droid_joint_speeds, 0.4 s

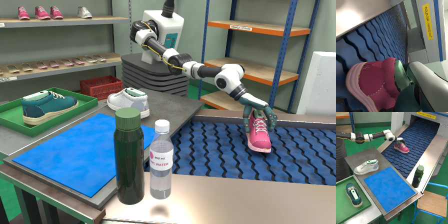R joints 83 -4 35 12 -48 -55, 866 -170 6, 45 -26 -85, 69 70 16, 65, tips 15 6 125, 21 87 125, 4 86 125, -12 86 121, -27 88 109. Torso joints 119. Camera 1268 -963 442, -69 59 -42, 64 77 3

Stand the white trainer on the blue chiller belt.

[-0.07, -0.05, 0.42, -0.12, -0.34, 0.13, 0.14, 0.000, -0.021, 0.001, 0.000, 0.021, 0.000, 0.000, 0.021, 0.000, 0.000, 0.024, 0.000, 0.000, 0.020, -0.007, 0.000]
